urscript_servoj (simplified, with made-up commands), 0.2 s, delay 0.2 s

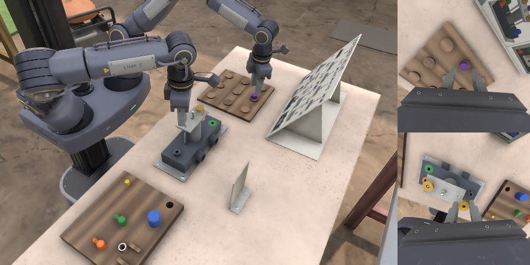R joints 1 44 48 72 -47 92 -162, 512 -60 181, 0 -1 -100, 49 -87 1, 25. L joints 5 42 -5 66 -17 71 -138, 580 320 71, 0 0 -100, 71 -70 0, 37. Torso joints 437. Base. Camera 890 -570 806, -36 57 -73, 84 54 1
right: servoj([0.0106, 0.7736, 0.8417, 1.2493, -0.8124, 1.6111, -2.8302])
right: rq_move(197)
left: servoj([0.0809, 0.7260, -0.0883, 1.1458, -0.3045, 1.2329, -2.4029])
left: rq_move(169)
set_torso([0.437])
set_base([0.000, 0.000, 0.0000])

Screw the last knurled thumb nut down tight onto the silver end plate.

right: servoj([0.0013, 0.8081, 0.8574, 1.2672, -0.8334, 1.5860, -2.9396])
right: rq_move(226)
set_base([0.000, 0.000, -0.0001])
